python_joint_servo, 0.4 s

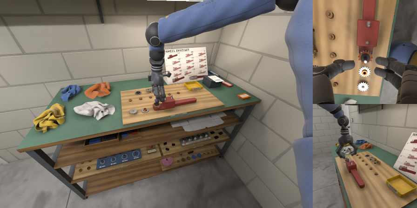R joints 126 24 -122 105 -66 27 -22, 752 -89 96, 1 0 -100, -99 -16 -1, 50, tips 0 -37 160, 15 35 161, -15 36 162. Torso joints 521. Camera 143 -14 510, 79 -9 -60, -12 -99 0
arm.servo_j([2.205, 0.415, -2.133, 1.828, -1.153, 0.472, -0.380])
arm.gripper.move(0.050)
arm.move_thumb(0.000, -0.037, 0.160)
arm.move_index(0.015, 0.035, 0.161)
arm.move_middle(-0.015, 0.036, 0.162)
torso.move(0.521)

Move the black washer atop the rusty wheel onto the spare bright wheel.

arm.servo_j([2.189, 0.415, -2.136, 1.831, -1.147, 0.456, -0.377])
arm.gripper.move(0.040)
arm.move_thumb(0.000, -0.032, 0.159)
arm.move_index(0.015, 0.030, 0.160)
arm.move_middle(-0.015, 0.031, 0.161)
